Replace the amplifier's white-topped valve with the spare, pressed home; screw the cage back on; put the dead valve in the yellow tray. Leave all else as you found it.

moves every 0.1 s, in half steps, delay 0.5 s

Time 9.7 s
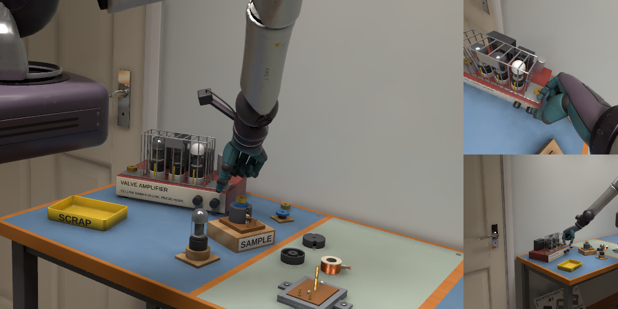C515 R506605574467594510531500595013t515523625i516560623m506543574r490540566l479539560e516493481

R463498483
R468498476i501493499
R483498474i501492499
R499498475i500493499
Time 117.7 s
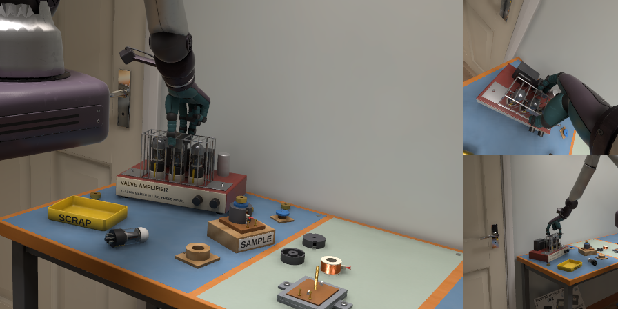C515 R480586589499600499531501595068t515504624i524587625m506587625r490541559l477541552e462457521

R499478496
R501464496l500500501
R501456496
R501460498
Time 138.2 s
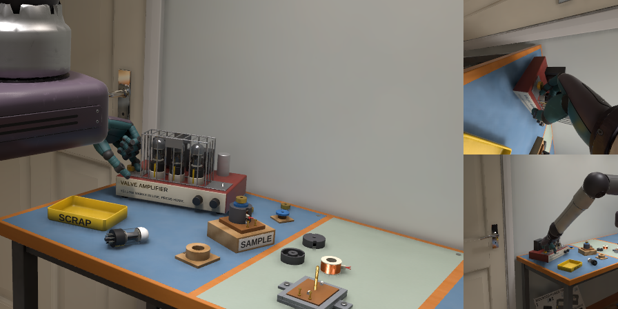C515 R454605587561576480532500595019t515523624i514572625m507543574r490540566l478539560e371508518

R520498525i499512502
R533496516i498515503
R537494509i497517503
Ri498506501
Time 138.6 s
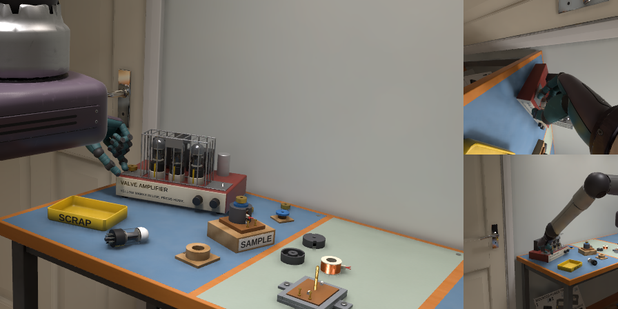C515 R449605592561576480531500595013t515523624i517560624m507544574r490540566l478539560e372508519

Ri500498500
Ri500496499
R501498498i500496499
hold
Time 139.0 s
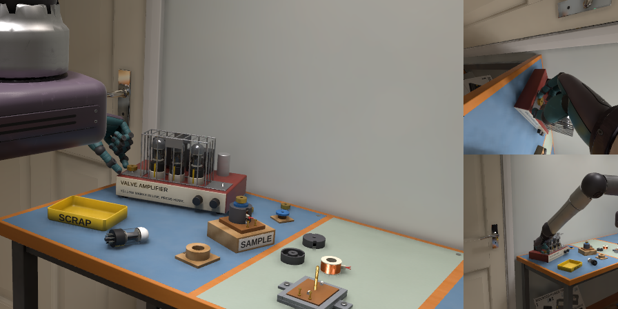C515 R452605596561576480531500595019t515523624i516571626m507544574r490540566l478539560e375508522

Ri500499500
hold
hold
R488498492
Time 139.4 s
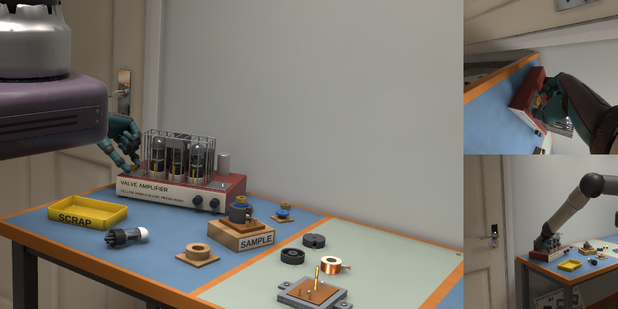C515 R454605596561577480531500595019t515523624i515571625m507544574r490540566l478539560e376508522

R477500487
R486500483
R504498480502502501500
R522498475
R527498466
R525500459i500495499
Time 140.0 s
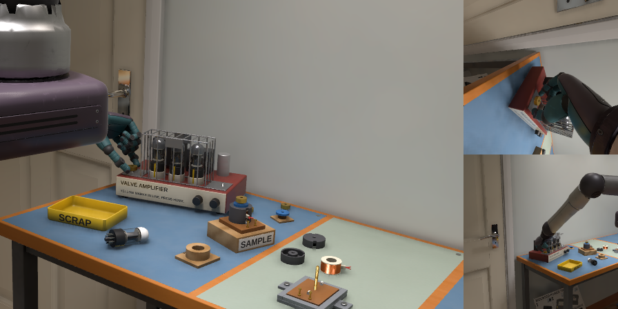C515 R452605595561577480531500595019t515523624i515571625m507544574r490540566l478539560e375508522

R515498458i501492499
R500498466i501490499
R487500475i501490499
R478500491i501493499
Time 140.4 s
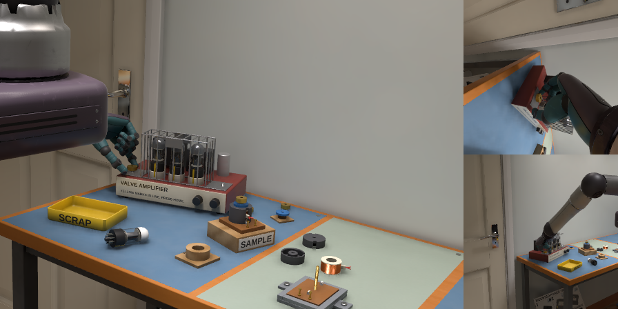C515 R453605593561577480531499595022t515523624i515576626m507544574r490540566l478539560e374508520

R472500504
R470500518i501499500
R471500527i500502501
R478500533i500505501
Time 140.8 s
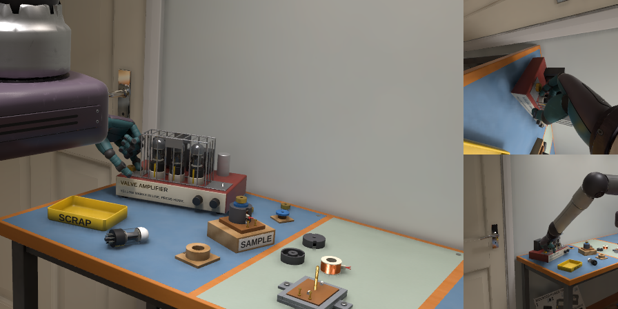C515 R455605587561577480532499595018t515523624i515569625m507544574r490540566l478539560e372508518

R490500534i500507502
R503498530i500510502
R515498521i499511502
R527498506i499512502
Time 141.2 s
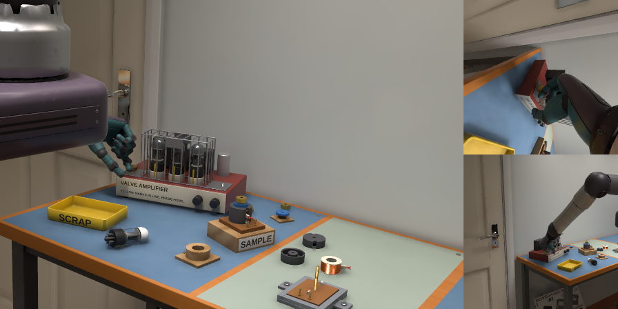C515 R450605589561577480532499595015t515523624i516562624m507544574r490540566l478539560e371508517

R536498492i498513502
R536498477i499505500
R530498469
R522498463i499497499
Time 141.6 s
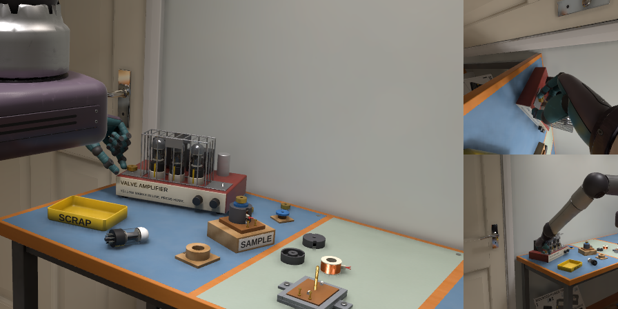C515 R448605594561577480532500595015t515523624i517563624m507544574r490540566l478539560e373508519

R511498464i500494499
R499498468i500493499
R488500476i501492499
R478500491i501493500
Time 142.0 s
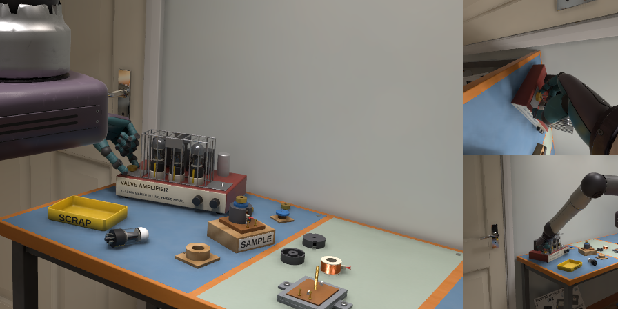C515 R454605592561577480532500595022t515523624i515578626m507544574r490540566l478539560e374508520

R472500504i501494500
R468500517i501495500
R468502530
R475502536i500502501
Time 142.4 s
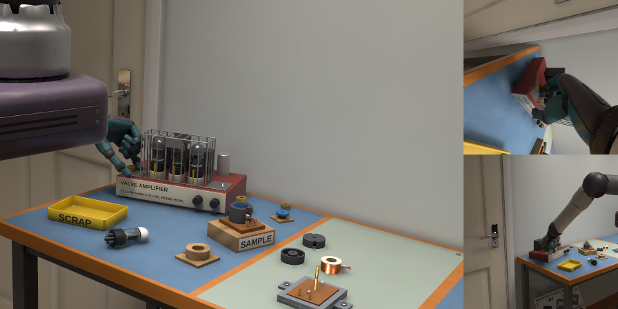C515 R454605587561577480532499595020t515523624i514572625m507544574r490540566l478539560e372508518

R489500536i500506501
R504498528i500508502
R515498519i500510502
R525498506i499512502
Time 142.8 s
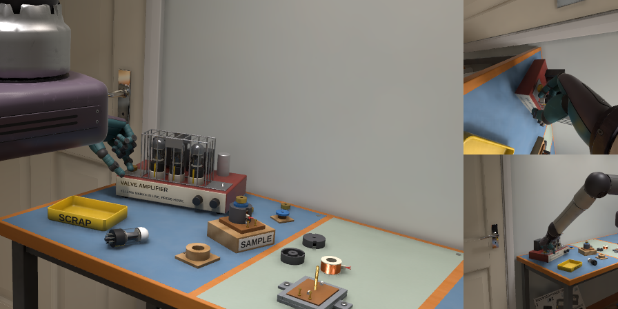C515 R450605589561577480532499595015t515523624i515563624m507543574r490540566l478539560e371508517

R535498494i498514502
R542498479i497514502
R536498469
R526498462i499501500
